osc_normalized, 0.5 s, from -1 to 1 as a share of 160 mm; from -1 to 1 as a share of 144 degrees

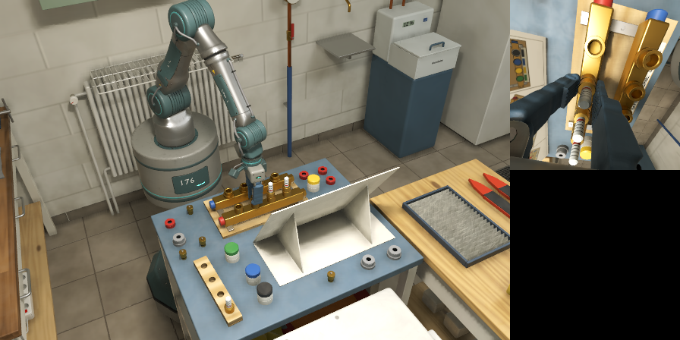R 461 131 952, -1 -1 -100, -99 11 1, 26. Base. Camera 1512 -313 1973, -72 31 -63, 43 90 -5

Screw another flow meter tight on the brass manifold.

[0.057, 0.059, -0.003, 0.002, -0.003, -0.428, 0.67, 0.000, 0.000, 0.000]
